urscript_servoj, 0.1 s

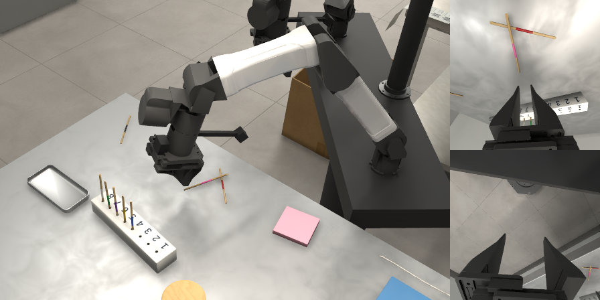R joints 53 32 68 79 92 50, 270 27 106, 4 0 -100, -5 100 0, 75. L joints -11 39 67 56 90 12, 524 383 55, 29 6 -95, -38 92 -6, 22. Camera 499 1192 885, -5 -73 -68, -100 4 4
servoj([0.9260, 0.5508, 1.1913, 1.3759, 1.6017, 0.8769]) # right
rq_move(0) # right
servoj([-0.1937, 0.6878, 1.1757, 0.9743, 1.5751, 0.2076]) # left
rq_move(181) # left

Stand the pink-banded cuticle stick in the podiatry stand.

servoj([-0.1498, 0.7658, 1.0908, 1.1930, 1.5732, 0.2615]) # left
rq_move(182) # left
